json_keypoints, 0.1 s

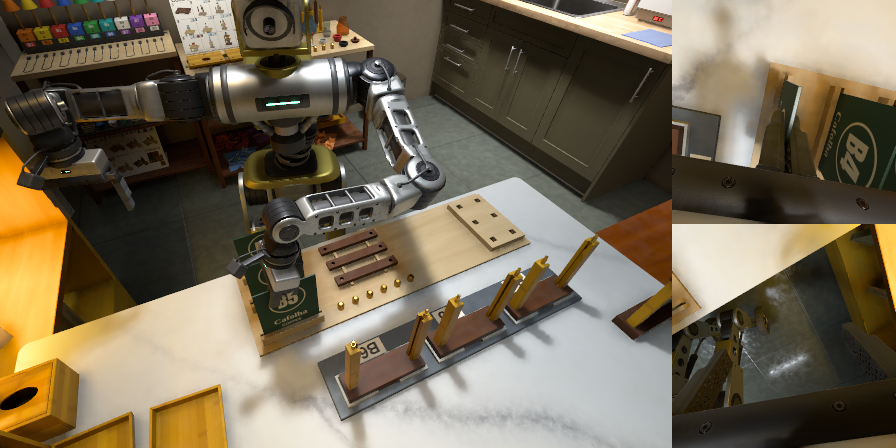R 249 -400 1032, 0 0 -100, 0 -100 0, 110. L 443 -67 897, 8 -21 -97, -97 -26 -3, 2. Base. Camera 854 4 1512, -70 10 -71, 16 99 -1
{"right": {"points": [249.5, -400.5, 1152.4, 249.5, -335.5, 1032.5, 249.4, -465.5, 1032.4]}, "left": {"points": [432.8, -41.5, 1013.4, 431.9, -70.0, 896.3, 453.5, -64.2, 896.9]}, "base": [0.0, 0.0, 0.000]}

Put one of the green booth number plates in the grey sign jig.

{"right": {"points": [249.4, -400.5, 1152.4, 249.4, -335.5, 1032.5, 249.3, -465.5, 1032.4]}, "left": {"points": [433.3, -40.1, 1056.4, 433.4, -68.3, 939.4, 452.7, -63.1, 939.9]}, "base": [-0.1, 0.0, 0.000]}
